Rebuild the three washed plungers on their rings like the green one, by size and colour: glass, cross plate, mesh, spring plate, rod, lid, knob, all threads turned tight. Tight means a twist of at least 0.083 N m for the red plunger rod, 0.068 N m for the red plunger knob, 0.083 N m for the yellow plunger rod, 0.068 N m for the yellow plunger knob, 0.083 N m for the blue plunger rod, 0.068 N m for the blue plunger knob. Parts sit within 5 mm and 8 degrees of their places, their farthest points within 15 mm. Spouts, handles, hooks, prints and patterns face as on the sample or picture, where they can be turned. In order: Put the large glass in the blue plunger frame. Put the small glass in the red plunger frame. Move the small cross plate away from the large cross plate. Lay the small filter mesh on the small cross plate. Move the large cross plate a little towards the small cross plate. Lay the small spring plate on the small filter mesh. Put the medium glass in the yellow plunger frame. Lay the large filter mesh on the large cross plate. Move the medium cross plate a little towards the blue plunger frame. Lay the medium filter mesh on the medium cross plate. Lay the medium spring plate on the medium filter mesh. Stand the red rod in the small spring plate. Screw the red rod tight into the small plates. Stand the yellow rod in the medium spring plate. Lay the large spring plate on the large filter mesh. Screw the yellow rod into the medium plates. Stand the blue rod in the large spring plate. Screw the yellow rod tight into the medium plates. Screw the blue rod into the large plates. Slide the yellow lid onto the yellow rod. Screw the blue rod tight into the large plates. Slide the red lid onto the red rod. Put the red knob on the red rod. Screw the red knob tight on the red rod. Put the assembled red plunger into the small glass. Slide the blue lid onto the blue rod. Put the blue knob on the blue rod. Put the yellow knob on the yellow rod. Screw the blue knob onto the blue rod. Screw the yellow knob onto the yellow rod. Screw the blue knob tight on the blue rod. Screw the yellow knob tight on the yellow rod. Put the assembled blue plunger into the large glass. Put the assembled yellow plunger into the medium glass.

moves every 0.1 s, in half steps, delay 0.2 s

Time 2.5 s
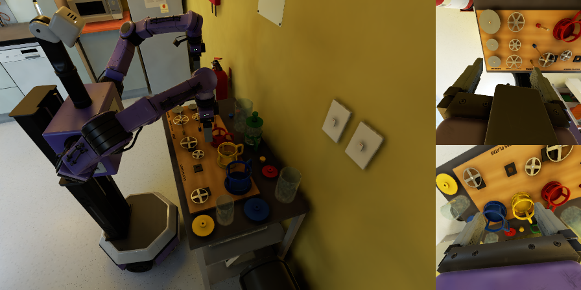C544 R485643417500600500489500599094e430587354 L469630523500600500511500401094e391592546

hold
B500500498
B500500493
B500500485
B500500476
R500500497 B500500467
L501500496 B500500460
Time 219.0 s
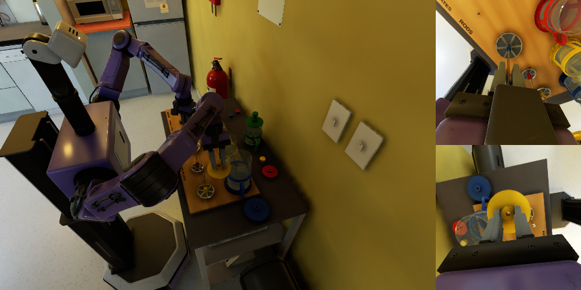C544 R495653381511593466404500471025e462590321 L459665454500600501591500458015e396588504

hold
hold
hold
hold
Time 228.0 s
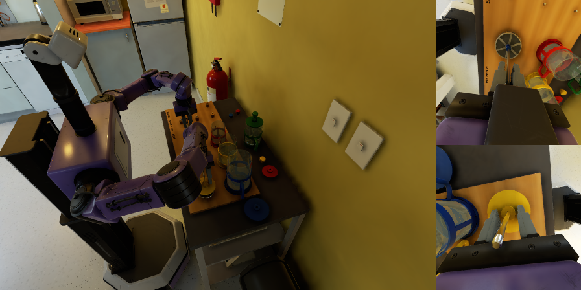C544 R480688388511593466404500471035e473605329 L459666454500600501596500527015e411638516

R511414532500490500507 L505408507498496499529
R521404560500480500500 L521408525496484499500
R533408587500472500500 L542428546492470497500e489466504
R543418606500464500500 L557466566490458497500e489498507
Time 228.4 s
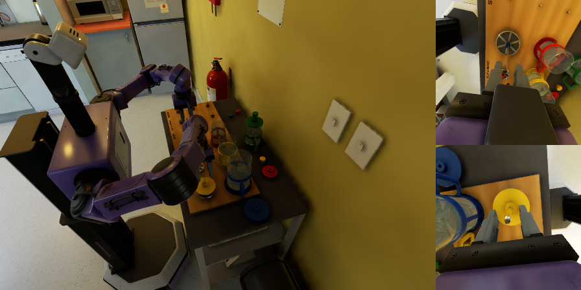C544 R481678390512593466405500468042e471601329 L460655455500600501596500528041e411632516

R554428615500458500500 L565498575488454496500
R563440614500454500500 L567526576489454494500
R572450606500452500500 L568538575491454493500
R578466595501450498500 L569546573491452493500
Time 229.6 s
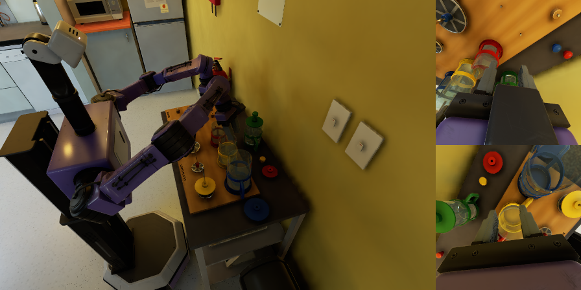C544 R515659428531594483452500412042e466600360 L490665489516598490552500585044e407642518

R620562465501450498500 L571552577497452488500
R620568452501452498500 L571552577498452486500
R616572444501456498500 L570552579498452486500e516508490
R607582440501460498500 L570552579498454486500e517504488
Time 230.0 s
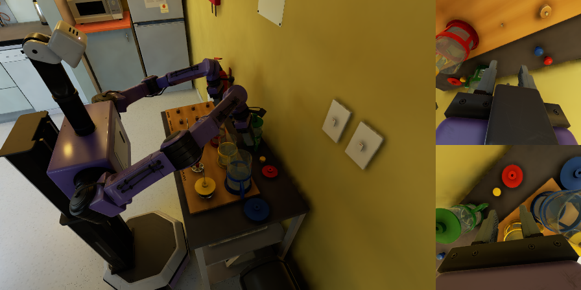C544 R533667426534594492478500403042e471608359 L501673502524597492528501596044e408647517

R592594443500466497500 L570552579500454484500e522504485
R566610456500476497500 L569550581501452486500e530508478
R542616470500486497500 L570554579501452486500e535510472
R521602483500494500500 L566558578503454487500e539510467
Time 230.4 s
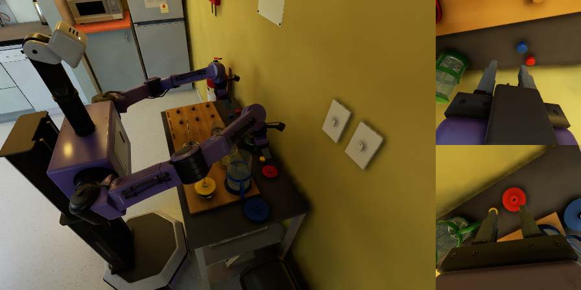C544 R549679418535594500499500400042e476618354 L511681514532595499503501600044e412648515

R509576492 L562562573503458487500e540512463
R502544497 L548558556503468490500
L533548539503476492500
L519530521
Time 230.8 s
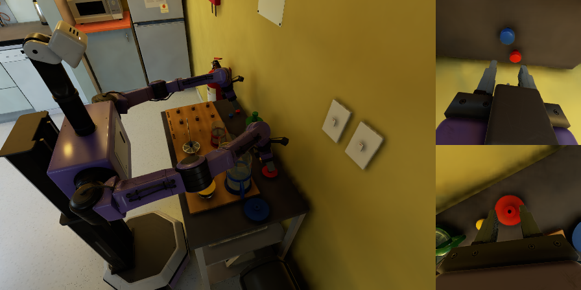C544 R553695415535594501503500400042e478627353 L522691527537593508478501598044e418649510

hold
hold
L501500498501500498500
hold
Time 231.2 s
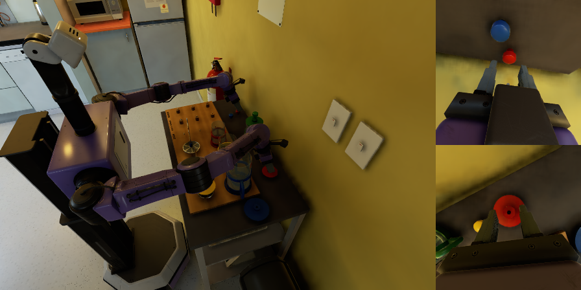C544 R553696415536593501503500400042e478628353 L525696531538592512471500596044e422650507

hold
hold
R498512499
R498522499
R498532499
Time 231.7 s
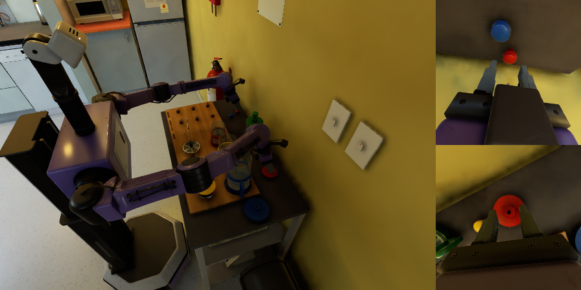C544 R553696415536593501503500400042e478628353 L525696531539591512471500596044e421651507

R500532500
hold
R499512502
hold
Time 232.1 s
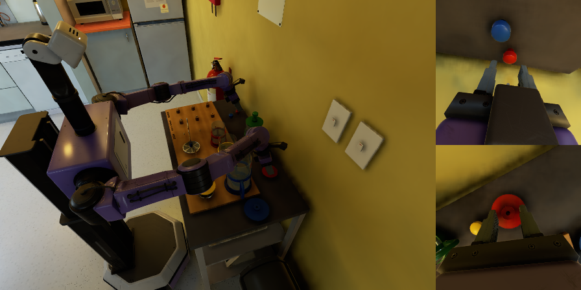C544 R553700415535593501503500400042e478630354 L525696531539591512471500596044e421651507

hold
R500500500
R500500500500500500480
hold
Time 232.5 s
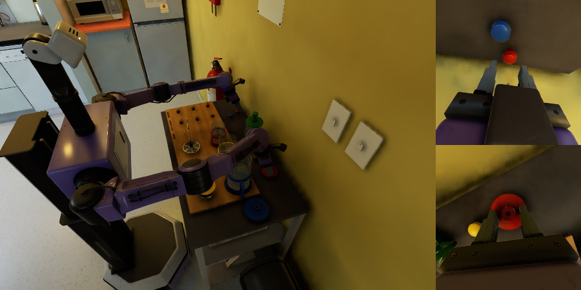C544 R553702415536593501503500400042e478631354 L525696531539591512471500596044e421651507

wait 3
R500500500500500500496
hold
hold
R500484500
R500466500
R500430500
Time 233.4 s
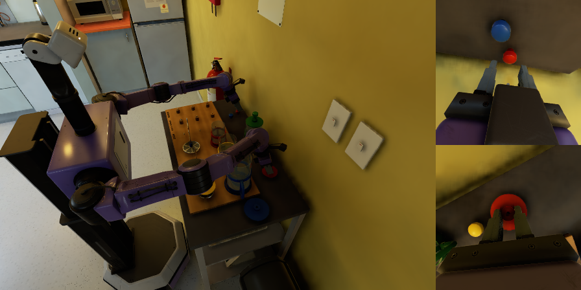C544 R553702415536593501503500400025e478631354 L525696531539591512471500596044e421651507

R498400499
R492372501
R482362503
R456368511
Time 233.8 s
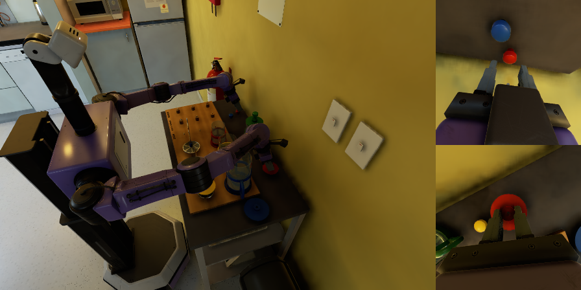C544 R553694415536593501503500400025e478627353 L525696531539591512471500596044e421651507

R429380518
R402400524
R385414526
R374426530
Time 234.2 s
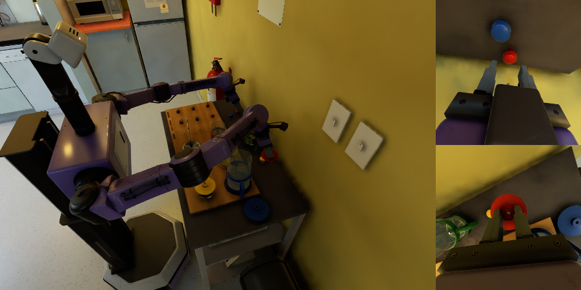C544 R548673417536593502503500400025e476615350 L525696531539591512471500596044e421651507

R370436532
R364450532
R360466534
R357480535e473454499
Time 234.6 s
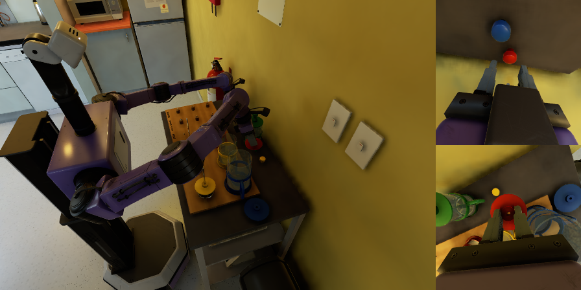C544 R529659421536593502504500400025e472603345 L525696531539591512471500596044e422651507

R354492535
R353500536
R353506536
R359512536
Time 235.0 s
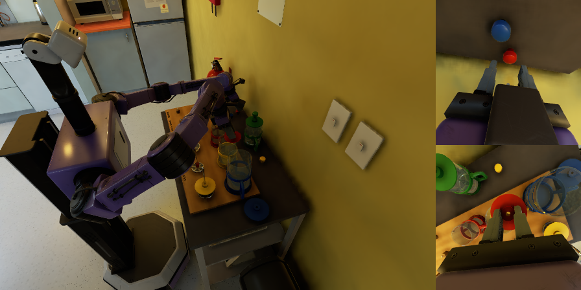C544 R507655426536593502503500400025e468596344 L525696531539591512471500596044e421650507

R370520532
R396522524
R425522517
R460516509 L500500500
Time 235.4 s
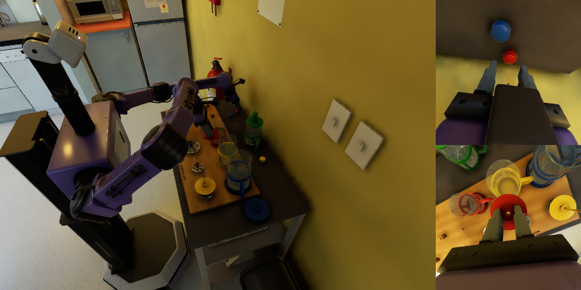C544 R484656431536593501503500400025e465592347 L525696531539591512471500596044e421650507

hold
hold
hold
hold
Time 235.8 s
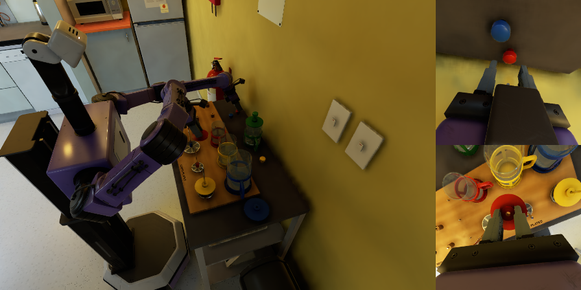C544 R475659433536593501503500400025e464592350 L525696531539591512471500596044e421650507

R495500491
R489500478
R481500457
R473500440
R471504436
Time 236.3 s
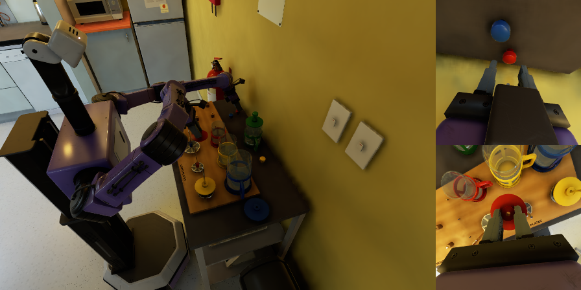C544 R474659432536593501503500400025e464592349 L525696531539591512471500596044e421650507

R475508444
R485516465
R492520484
R497518495
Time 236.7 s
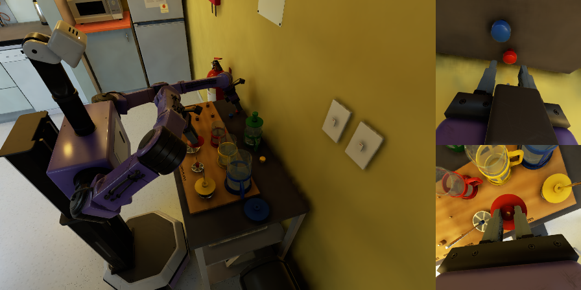C544 R470660423536593502503501400025e464590341 L525696531539591512471500596044e421650507

hold
hold
hold
hold
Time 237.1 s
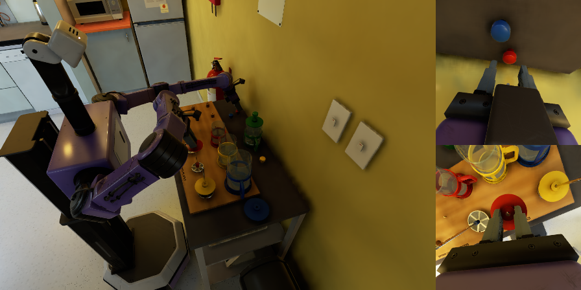C544 R469662421535593501503500400025e465591340 L525696531539591512471500596044e421650507

R500502500
R502504501
R501512498
R500516500
R500516500
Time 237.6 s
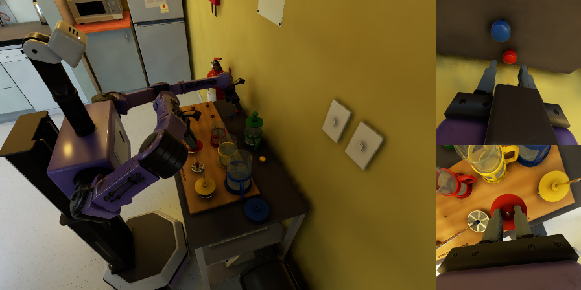C544 R469663421536593501503500400025e465591340 L525696531539591512471500596044e421650507

hold
hold
R498500499
hold
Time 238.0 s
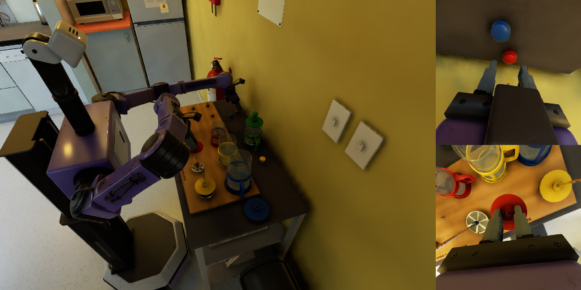C544 R469665421536593501503500400025e466592340 L525696531539591512471500596044e421650507

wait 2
R500514500
R500532500
R500562500
R500584500
R500594500
